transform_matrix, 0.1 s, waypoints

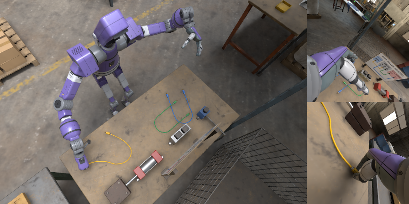R 500 -602 21, -6 -33 -94, 98 -19 0, 3, tips 16 34 124, 16 59 125, 6 45 63, -10 43 56. L 466 351 514, 43 -78 -45, -73 -60 33, 96, tips 15 12 123, 21 -106 124, 4 -106 125, -13 -107 122. Base. Camera 834 -360 1404, -26 31 -92, 66 75 6
right matrix: 0.176 0.983 -0.059 0.500 0.925 -0.185 -0.332 -0.602 -0.337 0.004 -0.942 0.021; gripper: 0.003; thumb: 0.016 0.034 0.124; index: 0.016 0.059 0.125; middle: 0.006 0.045 0.063; ring: -0.010 0.043 0.056
left matrix: 0.526 -0.733 0.432 0.466 -0.191 -0.596 -0.780 0.351 0.829 0.328 -0.453 0.514; gripper: 0.096; thumb: 0.015 0.012 0.123; index: 0.021 -0.106 0.124; middle: 0.004 -0.106 0.125; ring: -0.013 -0.107 0.122
base: 0.000 0.000 0.000

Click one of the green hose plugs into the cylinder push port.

right matrix: 0.369 0.919 -0.136 0.458 0.865 -0.393 -0.311 -0.612 -0.340 -0.003 -0.941 0.019; gripper: 0.000; thumb: 0.018 0.061 0.112; index: 0.021 0.032 0.112; middle: 0.006 0.045 0.062
left matrix: 0.528 -0.732 0.432 0.466 -0.191 -0.597 -0.779 0.351 0.828 0.329 -0.455 0.514
